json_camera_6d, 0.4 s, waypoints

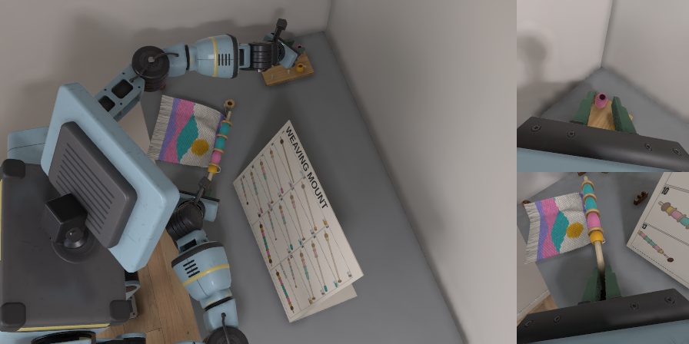R -146 57 1516, 16 -31 94, 97 23 -9, 10. L 116 -388 1707, 54 -29 79, 73 64 -26, 33. Base. Camera 1440, 3 -43 -90
{"right": {"position": [-0.146, 0.057, 1.516], "rotation": [0.190, -0.922, -0.336, 0.969, 0.231, -0.085], "gripper": 0.010}, "left": {"position": [0.116, -0.388, 1.707], "rotation": [0.430, -0.713, -0.554, 0.727, 0.637, -0.256], "gripper": 0.033}, "base": [0.000, 0.000, 0.000]}

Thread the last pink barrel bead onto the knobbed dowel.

{"right": {"position": [-0.145, 0.057, 1.515], "rotation": [0.190, -0.922, -0.338, 0.969, 0.231, -0.085], "gripper": 0.000}, "left": {"position": [0.124, -0.385, 1.735], "rotation": [0.429, -0.714, -0.553, 0.728, 0.636, -0.257], "gripper": 0.033}, "base": [0.000, 0.000, 0.000]}
